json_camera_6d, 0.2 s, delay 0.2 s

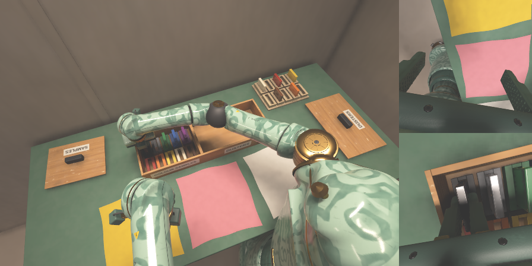R -229 44 941, -4 32 95, 94 -30 14, 12. L -83 234 584, 4 54 84, 9 -84 54, 110. Base. Camera 870, -4 -54 -84
{"right": {"position": [-0.229, 0.044, 0.941], "rotation": [-0.330, -0.899, 0.288, 0.943, -0.301, 0.139], "gripper": 0.012}, "left": {"position": [-0.083, 0.234, 0.584], "rotation": [-0.995, -0.055, 0.086, 0.093, -0.838, 0.537], "gripper": 0.110}, "base": [0.000, 0.000, 0.000]}

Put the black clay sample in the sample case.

{"right": {"position": [-0.228, 0.051, 0.953], "rotation": [-0.330, -0.899, 0.289, 0.943, -0.301, 0.140], "gripper": 0.009}, "left": {"position": [-0.083, 0.234, 0.584], "rotation": [-0.995, -0.055, 0.086, 0.093, -0.838, 0.537], "gripper": 0.110}, "base": [0.000, 0.000, 0.000]}
